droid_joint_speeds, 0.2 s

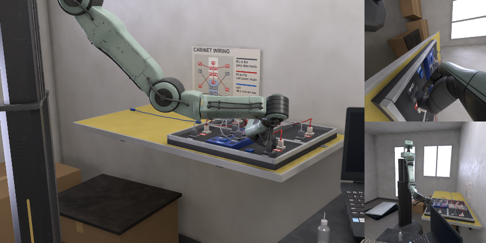R joints 21 36 55 55 -104 -159, 691 -30 61, 57 45 -69, -63 78 -1, 10, tips 21 34 149, 21 74 150, 8 54 75, -14 51 67. Torso joints 731. Base. Camera 161 -1481 531, 15 96 -24, 99 -16 -2

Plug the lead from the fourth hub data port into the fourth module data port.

[-0.01, 0.02, -0.05, -0.01, 0.03, 0.03, 1.00, 0.000, 0.000, 0.000, 0.000, 0.000, 0.000, 0.000, 0.000, 0.000, 0.000, 0.000, 0.000, 0.000, 0.000, 0.000, 0.00]
